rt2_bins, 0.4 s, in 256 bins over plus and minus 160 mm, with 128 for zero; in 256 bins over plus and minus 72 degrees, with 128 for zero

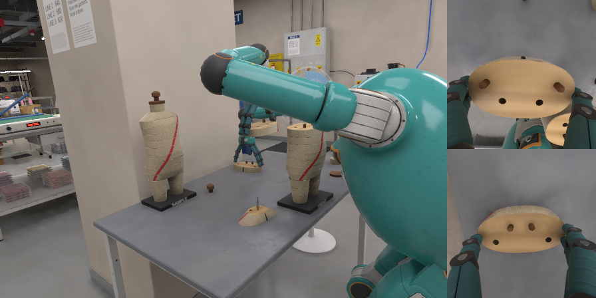R 656 -354 763, 1 0 -100, -99 11 -1, 126, tips 0 -75 146, 12 74 147, -12 74 147. L 417 23 1011, 1 0 -100, -21 -98 0, 126, tips 0 85 139, 12 -84 141, -12 -84 141. Base. Camera 12 935 1195, 50 -83 -24, -86 -50 -7

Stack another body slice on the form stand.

0 128 128 128 128 128 128 0 128 128 128 128 128 128 128 128 128 65 75 154 128 128 126 0 128 128 128 128 128 128 128 128 128 128 128 128
